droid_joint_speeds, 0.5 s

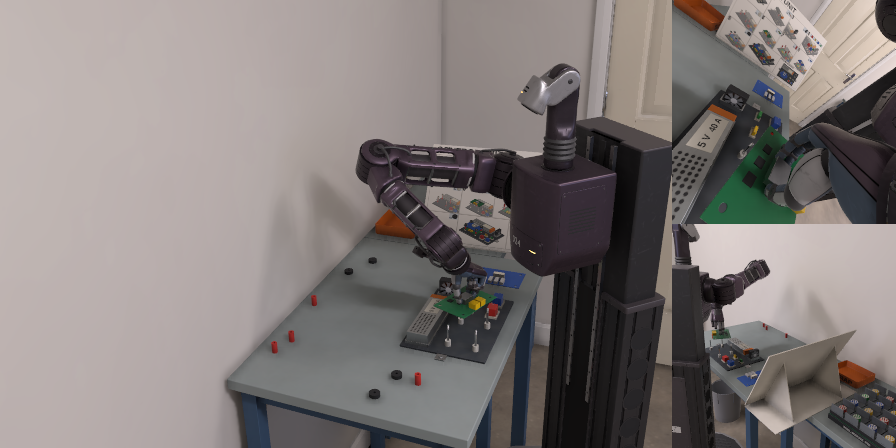R joints 103 22 -121 135 120 -70 -109, 221 -84 116, 0 0 -100, -91 -41 0, 27, tips 13 19 104, 20 59 105, 6 59 105, -8 36 47, -18 35 42. Torso joints 653. Base. Camera 975 1242 992, -29 -86 -41, -94 34 -5

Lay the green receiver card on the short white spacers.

[-0.14, -0.39, -0.07, 0.01, -0.25, -0.02, -0.09, 0.84, 0.000, 0.000, 0.000, 0.000, 0.000, 0.000, 0.000, 0.000, 0.000, 0.000, 0.000, 0.000, 0.000, 0.000, 0.000, 0.002, 0.000, 0.000, 0.000]
